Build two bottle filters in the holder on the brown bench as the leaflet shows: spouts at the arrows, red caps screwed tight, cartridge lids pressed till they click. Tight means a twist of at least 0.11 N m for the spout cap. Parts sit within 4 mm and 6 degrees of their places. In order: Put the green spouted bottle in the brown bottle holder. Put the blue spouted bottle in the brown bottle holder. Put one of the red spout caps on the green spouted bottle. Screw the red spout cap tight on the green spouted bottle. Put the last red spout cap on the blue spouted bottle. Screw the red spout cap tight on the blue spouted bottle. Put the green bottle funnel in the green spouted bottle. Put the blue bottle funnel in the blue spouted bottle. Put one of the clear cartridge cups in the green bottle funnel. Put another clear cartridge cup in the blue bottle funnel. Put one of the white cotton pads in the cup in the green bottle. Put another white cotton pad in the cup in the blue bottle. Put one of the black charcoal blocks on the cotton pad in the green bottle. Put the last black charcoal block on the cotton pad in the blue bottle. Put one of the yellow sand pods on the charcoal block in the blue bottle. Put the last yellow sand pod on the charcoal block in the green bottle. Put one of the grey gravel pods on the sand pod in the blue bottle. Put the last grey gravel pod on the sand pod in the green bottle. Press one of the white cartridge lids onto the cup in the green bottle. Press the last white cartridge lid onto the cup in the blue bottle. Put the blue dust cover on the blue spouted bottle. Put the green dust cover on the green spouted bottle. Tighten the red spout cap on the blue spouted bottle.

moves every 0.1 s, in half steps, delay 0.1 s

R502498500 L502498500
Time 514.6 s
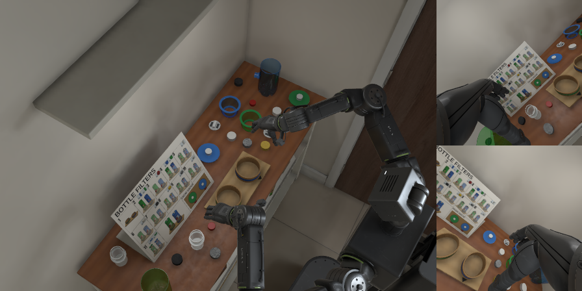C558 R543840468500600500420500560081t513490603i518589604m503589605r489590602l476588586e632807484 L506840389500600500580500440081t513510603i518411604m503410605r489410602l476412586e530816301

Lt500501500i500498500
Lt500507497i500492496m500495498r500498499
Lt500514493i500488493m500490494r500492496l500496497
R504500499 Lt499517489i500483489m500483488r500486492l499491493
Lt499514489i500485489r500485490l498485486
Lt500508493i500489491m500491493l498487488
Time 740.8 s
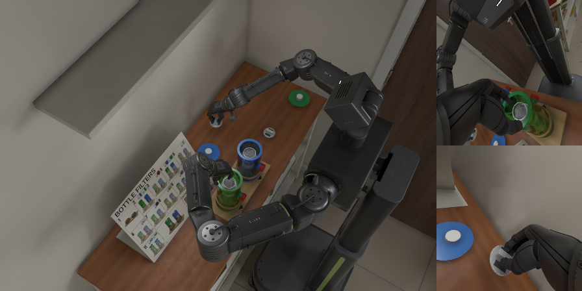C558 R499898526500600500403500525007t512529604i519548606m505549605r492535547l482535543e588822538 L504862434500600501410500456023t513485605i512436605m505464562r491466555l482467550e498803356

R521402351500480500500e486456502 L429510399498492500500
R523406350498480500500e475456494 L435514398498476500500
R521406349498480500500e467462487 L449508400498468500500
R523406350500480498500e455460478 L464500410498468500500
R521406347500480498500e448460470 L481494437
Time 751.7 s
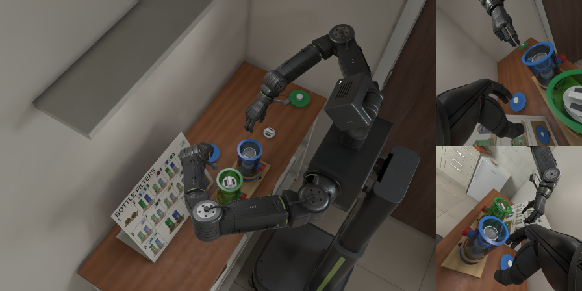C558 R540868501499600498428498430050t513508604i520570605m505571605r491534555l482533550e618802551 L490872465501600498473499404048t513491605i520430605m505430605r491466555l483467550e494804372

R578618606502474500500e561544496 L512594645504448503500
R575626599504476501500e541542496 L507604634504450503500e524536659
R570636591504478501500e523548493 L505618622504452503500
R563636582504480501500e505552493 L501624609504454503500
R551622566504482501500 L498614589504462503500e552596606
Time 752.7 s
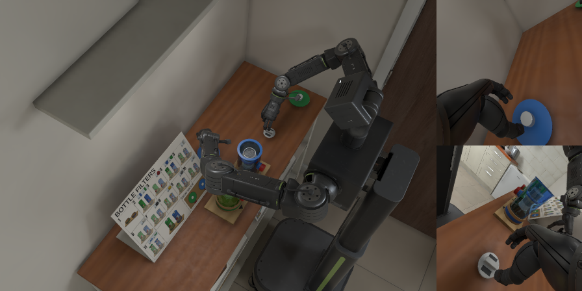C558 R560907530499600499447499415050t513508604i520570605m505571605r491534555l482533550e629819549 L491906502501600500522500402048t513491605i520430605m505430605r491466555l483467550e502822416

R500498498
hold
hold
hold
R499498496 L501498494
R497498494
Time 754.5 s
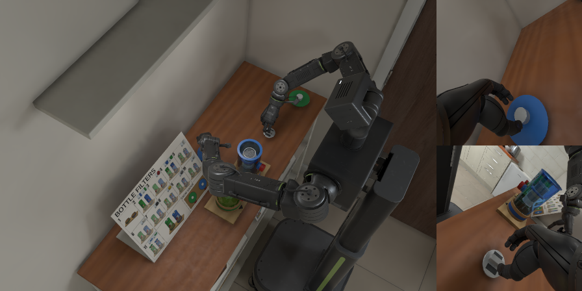C558 R560914529500600499446500416031t513519604i520562605m505564605r492534555l482533549e626823548 L491914502501600500523500403039t513485604i520434605m505434605r491466555l482467550e505828418

R501532496t500503500i500499500m500499500 L501532496t500503500i500499500
Rt501510498i499495499m500496499r499500498l500500499 L503518496
Rt500500501i500499500m500499500r499500500l500500501 L503508496m500499500
Ri500501500r500500501l500500501
Rt499498501i500499500m500499500r500500501l500500501 Lt500497500i500503500m500504499
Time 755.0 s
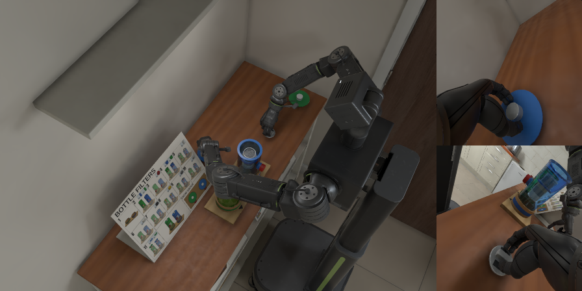C558 R560921529500600500446500416021t513525603i520557605m505559605r491534555l482533550e624827547 L490920502500600500523500403041t513487604i520434605m505434606r491466556l482467550e509834419

Rt500504500i500496500m500495500 Lt500495500i500505500m500506499
Rt500506500 Li500505500m500505500
Ri500496500m500496500 L503498496t500496500i500505500m500504500
Rt500504500i500496500m500495500 Lt500496500i500505500m500504500
Rt500505500i500496500m500495500 Li500504500m500505500
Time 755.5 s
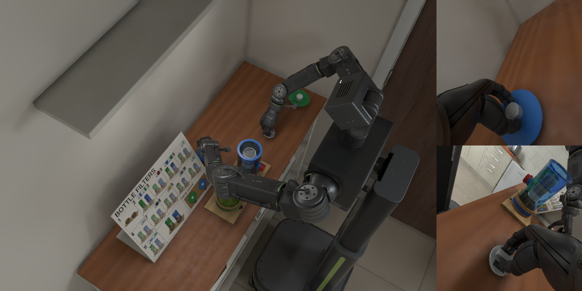C558 R560921529500600500446500416016t513526605i520554605m505554605r491534556l482533551e624827547 L490920502500600500523500403031t513483604i520439605m505439605r491466556l482467551e509834419

Rt500505500i500496500m500495500 Lt500496500i500505500m500505500
Rt500501500i500495500m500495500 Lt500501500i499500500m500499500
Rt500505498i500498499m500498499l500500499 Lt500493499i500502499m500502499r500500499l500500499
Rt501512495i499496498m500496497r500500498l500500498 Lt501486497i499505499m500505498r500500497l501500498
Rt502520492i499494497m500494496l501500498 Lt501482495i499508498m500508497
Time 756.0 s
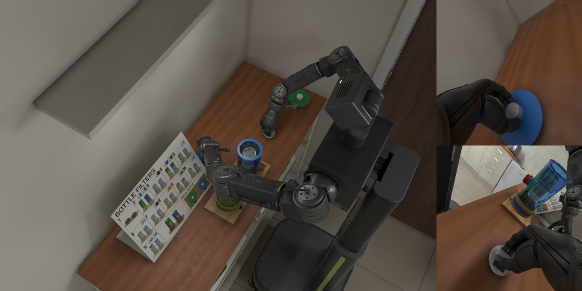C558 R560921529500600500446500416009t513528605i520549606m505549606r491534556l482533550e624827547 L490920502500600500523500403027t513481604i520442605m505442605r491466556l482467550e509834419

Ri499493497m499492496r500500497l501500498 Ll501500498
Rt501516494i498492497l501501498 L503494496t501483495i499510497m499510497r500500498l501500498
Rr500500498l501500498 L503480496r500500498
R500496498r500500498l500500498 L503460496r500500498l500500498
R500480498r500500498l500500498 L503440496m500508497r500500498l500500498
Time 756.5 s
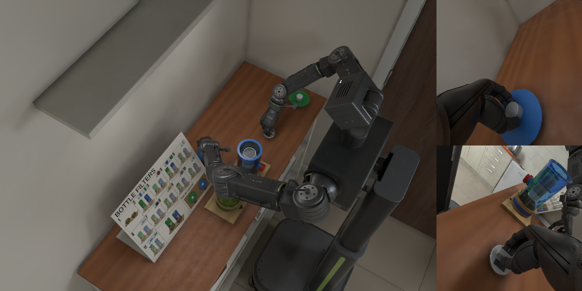C558 R560921529500600500446500416007t513530604i519550605m505550605r491534552l483533547e624827547 L490920502500600500523500403023t513479604i520443605m505444605r492466552l483467547e509834419

R500460498 L503428496
R500442498r500500498l500501498 L503434496r500500498l500500498
R502432498 L503446494
R501436496 L503466496
R503448496r500501498l500501499 L503480496r500499498l500499499
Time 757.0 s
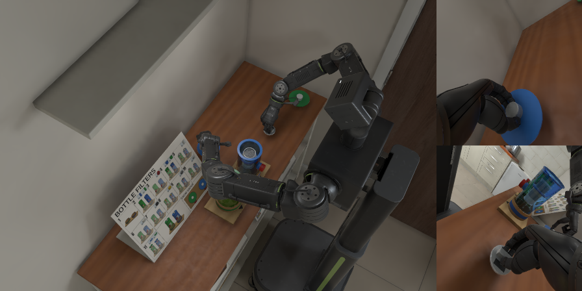C558 R560914529500600500446500416007t513530604i519550605m504550605r492534549l482534544e627823548 L491909502500600500523500403023t513479604i520443605m504444605r492466549l482467544e504827415

R500466498
R500480498
hold
hold
hold
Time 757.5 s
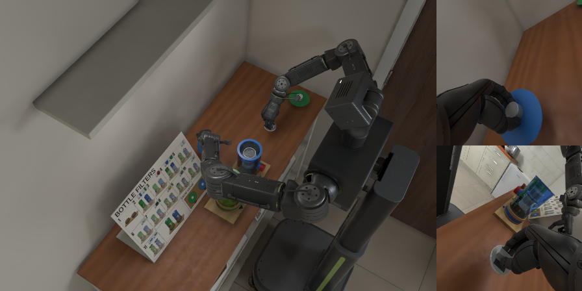C558 R560907529500600500446500416007t513530604i519550605m504550605r492534548l482535543e629819549 L491907502500600500523500403023t513479604i520443605m504444605r492466548l482466543e503825415

Rt501516494r500501499l500500499
R499494494e490494503
R493472481
R481442463 L501498496
R470406441500498500500
R460382424
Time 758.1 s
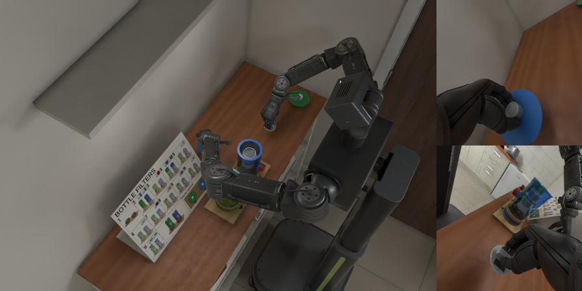C558 R559904527500600500446500416007t513530604i519550605m504550605r492535547l481535542e629817550 L491907502500600500523500403023t513479604i520443605m504444605r492466548l482466543e503826415

R454368409500496500500
R451364400e469446508
R450364396 Le501494506
R450366394500498500500
R452378392
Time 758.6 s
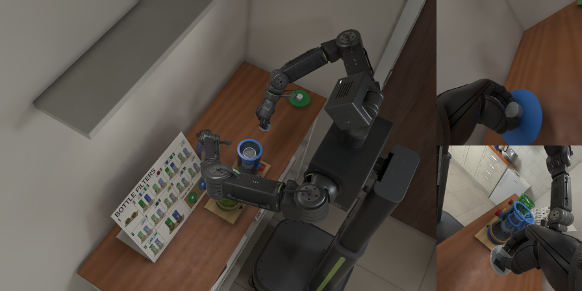C558 R550880511500600500448500415007t513530604i519550605m504550605r492535547l481535542e626808551 L490907502500600500523500403023t513479604i520443605m504444605r492466548l482466543e503825415

R453396390
R446432383500502500500
R438468378e380476477
R437504384498504500500
R443522401
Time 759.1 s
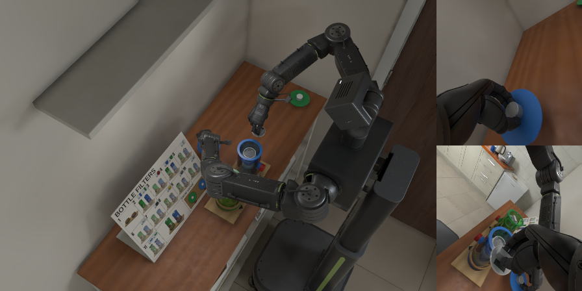C558 R541863493501600501448501415007t513530604i519550605m504550605r492535547l481535542e610800550 L491907502500600500523500403023t513479604i520443605m504444605r492466548l482466543e503825415

R461524432
hold
Rt500515494i500491497r500501500
hold
R502500498500500502500
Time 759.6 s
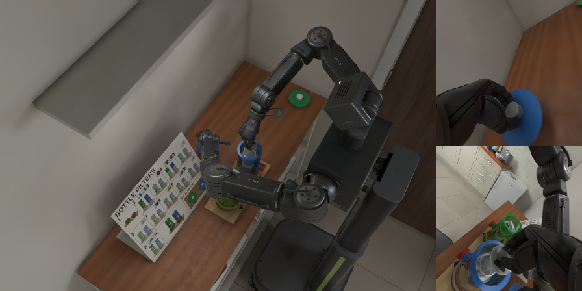C558 R532866478501600500447501415007t513530604i519550605m504550605r492535547l481535542e596800545 L490907502500600500523500403023t513479604i520443605m504444605r492466548l482466543e503824415

hold
hold
R502498500496500501500
R504500503492500501500
R503510505490500503500
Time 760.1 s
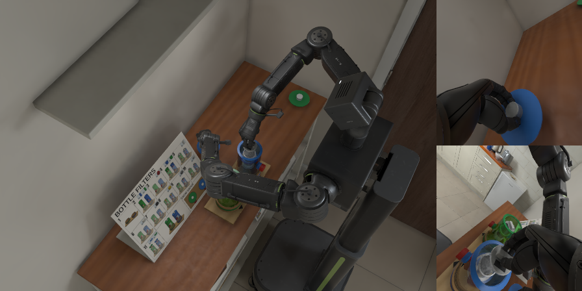C558 R532866478500600500447500415007t512530604i520549605m505550605r492536547l481535542e596800545 L490907502500600500523500403023t513479604i520443605m504444605r492466548l482466543e503824415

R504522503490500503500
R504536501
R503546496
R503550494498500500500t502516494i498493497e489524494
R501550494
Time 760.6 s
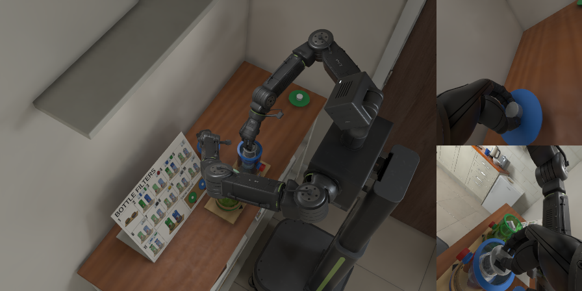C558 R533869478499600494447494416007t512530604i520549605m505550605r492536547l481535542e598805546 L490907502500600500523500403023t513479604i520443605m504444605r492466548l482466543e503824415

R501540494
R501532496
R501520496
R503514496
R502510498
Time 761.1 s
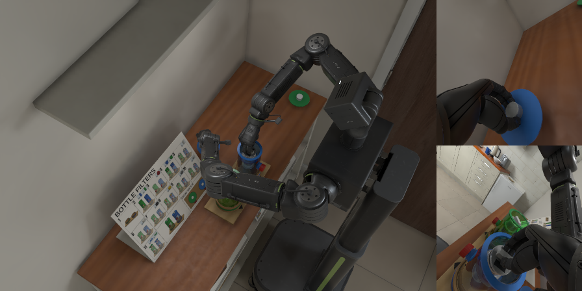C558 R533878478499600493447494416007t512530604i520550604m504550605r492536547l481535542e597809545 L490907502500600500523500403023t513479604i520443605m504444605r492466548l482466543e503825415

R502506498
hold
R500504498
hold
hold
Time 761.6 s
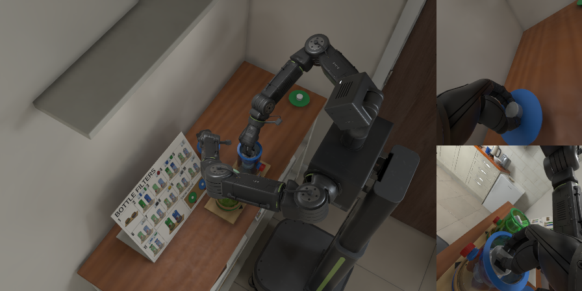C558 R533879478499600493447494416007t512530604i520550604m504550605r492536547l481535542e597809545 L490907502500600500523500403023t513479604i520443605m504444605r492466548l482466543e503825415

hold
R502504498
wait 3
R500492498
R500480498
R500470498
R502466498
hold
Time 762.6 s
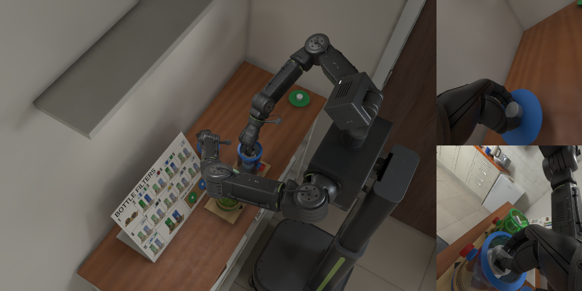C558 R532877478499600493447494416007t512530604i520550604m504550605r492536547l481535542e597808545 L490907502500600500523500403023t513479604i520443605m504444605r492466548l482466543e503825415

hold
hold
R500496498
Rt503516494i499492497
hold
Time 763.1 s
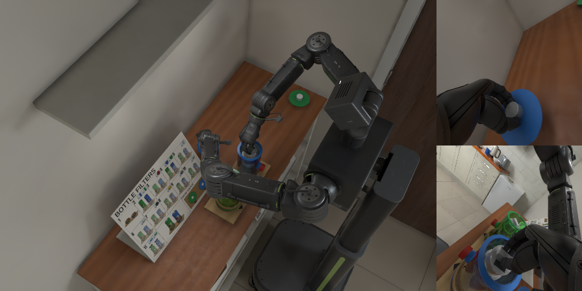C558 R533874478499600493447494416007t512530604i520550604m504550605r492536547l481535542e597807546 L490907502500600500523500403023t513479604i520443605m504444605r492466548l482466543e503825415

hold
R504508499
R506516499
R506524499
R506522499t502512496i499494498m500494497
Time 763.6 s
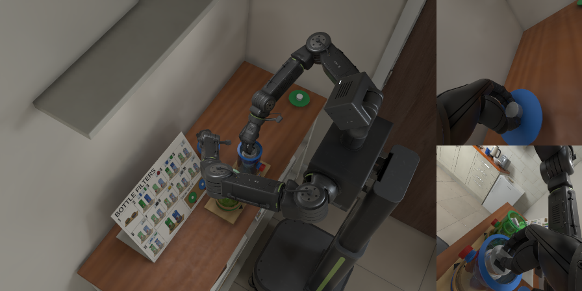C558 R533875478499600493447494416007t513530604i520550604m504550605r492536547l481535542e598808546 L490907502500600500523500403023t513479604i520443605m504444605r492466548l482466543e503825415

R504516499t500504499i500498499m500498499
Rt500499500i500501500m500501500
Rt500499500i500501500
Rt500498500i500502500m500502500
Rt500498500i500502500m500502500
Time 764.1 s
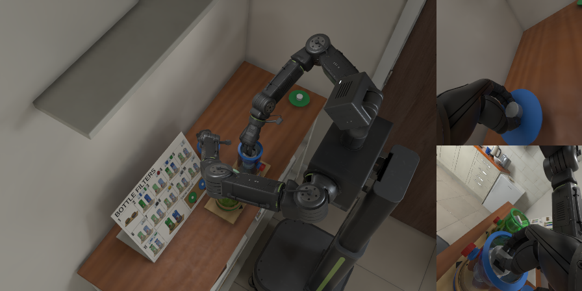C558 R533878478499600493447494416011t513528604i520551605m505551605r492536547l481535542e598809546 L490907502500600500523500403023t513479604i520443605m504444605r492466548l482466543e503825415

Rt500497500i500503500m500503500
Rt500497500r500500501l500500501
Rm500502500r500499504l500499503
Rt500498500r500499503l501498503
Rr500498505l500499503
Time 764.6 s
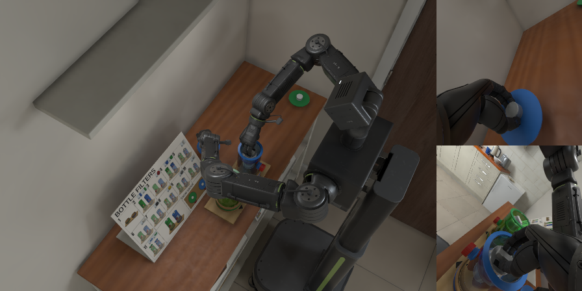C558 R533878478499600493447494416018t512524604i520555605m505555605r492535549l481534544e598809546 L490907502500600500523500403023t513479604i520443605m504444605r492466548l482466543e503825415

Ri500501500m501501500r500500503l500500502
Rr500501503l500500501
Rr500500502l501500501 Lt500483495i498511497m501507497r500499499l500499499
Rl500500501
Rl500500501
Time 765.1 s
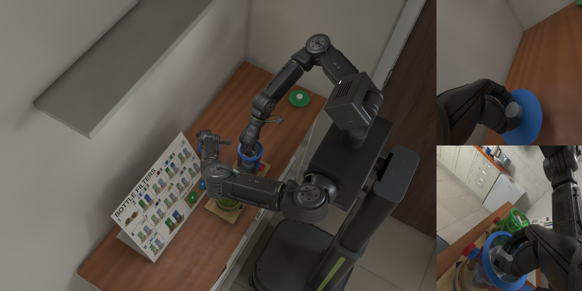C558 R533878478499600493447494416020t512523604i520555605m506556605r492535554l482533547e598809546 L490907502500600500523500403023t512479604i520443605m505444605r492465547l482466543e503825415

Rr500500501l500500501 Lt501486496i499509498m500506498r499499500l500499500
Rr500499501l501499503 Lt501488497i499507498m500505498
Lt502488497
R503500496l500500501
hold
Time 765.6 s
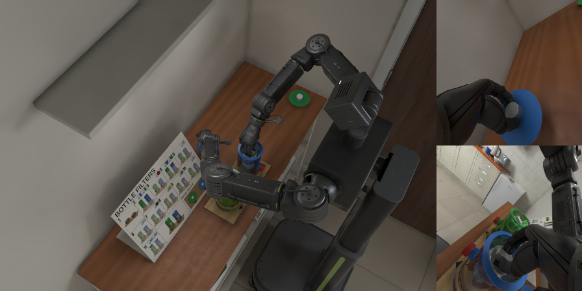C558 R533878478499600493447494416020t512523604i520556605m506556605r492534555l482533550e598809546 L490907502500600500523500403024t511479604i520443605m506443605r491464547l481465543e503825415

hold
hold
R502482498
R502462498t500496500i500503500m500503500
R502432500500506500500t500491500i500509500m500509500e507458505
R504412503500512500500t500486500i500513500m500513500
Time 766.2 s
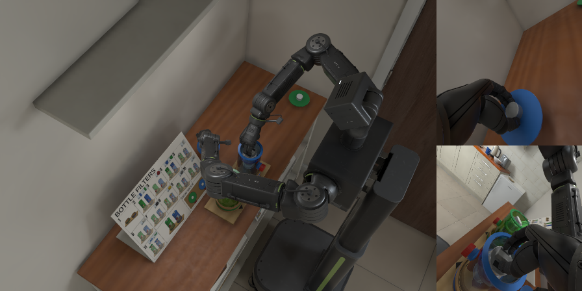C558 R534877478499600493447494416021t512523604i520556605m506556605r492533555l482533550e598809546 L490907502500600500523500403024t512479604i520443605m506444605r491464547l481465543e503825415

R510408516500528498500
R518420531501542496500
R525450552501556496500
R533482567501564496500 L505492497
R538512578501570496500 L507466495
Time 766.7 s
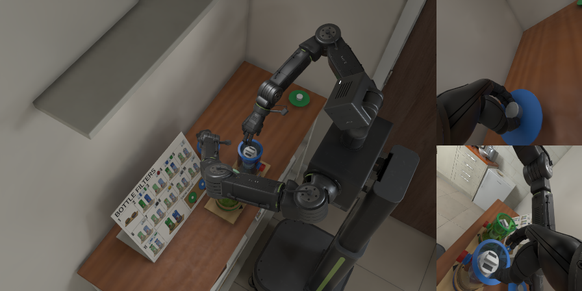C558 R535862482499600494432495427047t512509604i520569605m506569605r492533555l482533550e605799548 L490907502500600500523500403024t512479604i520443605m506444605r491464547l481465543e503825415

R541534584501572496500 L511432491500502502500t503487497m500505499
R542552587501574496500 L518390486
R542564587500574498500 L527360480e466414457
R544572589502574498500 L538342473500504500500t502485496i498509498m500506498e467402449
R546576587502574498500 L549340466500506498500t501483495i498510497m500507497e473400448
